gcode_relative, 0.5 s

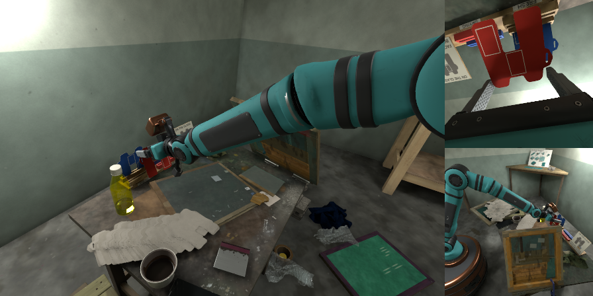R 1019 2 157, 91 4 -42, -6 100 -3, 102. Camera 395 325 569, 57 -64 -52, -72 -69 6

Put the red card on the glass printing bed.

G91 G1 X-95.8 Y-84.5 Z-56.9 A-4.2 B32.6 C-9.8 S98.7
